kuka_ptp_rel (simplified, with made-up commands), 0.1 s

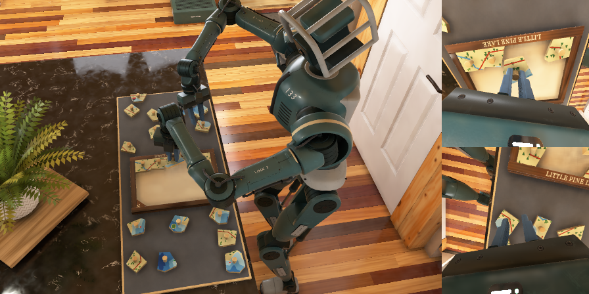R joints 99 40 -109 106 -71 67 -65, 412 -111 75, -15 26 -95, 83 55 2, 27. L joints 74 23 -72 88 -105 100 -40, 490 78 81, 0 0 -100, -98 20 0, 13. Torso joints 460. Base. Camera 363 1033 1236, -2 -66 -75, -100 1 2

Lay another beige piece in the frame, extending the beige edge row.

R: PTP_REL {A1 -0.19, A2 1.77, A3 -0.08, A4 1.10, A5 0.03, A6 -0.35, A7 0.09}
L: PTP_REL {A1 -0.56, A2 -0.76, A3 -0.50, A4 -1.31, A5 -0.27, A6 -0.77, A7 -1.49}
L: GRIP(0.5)
